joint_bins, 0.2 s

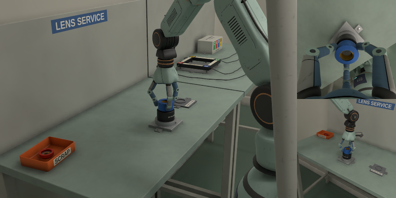R joints 28 24 102 6 46 136, 423 -229 89, 1 0 -100, -98 -22 -1, 53, tips 0 -34 146, 30 17 146, -30 17 146. Torso joints 261. Base. Camera -167 901 590, 47 -81 -35, -87 -50 -2

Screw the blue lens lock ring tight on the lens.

128 128 128 128 129 123 106 128 124 129 131 131 128 124 130 128 128 128 128 128
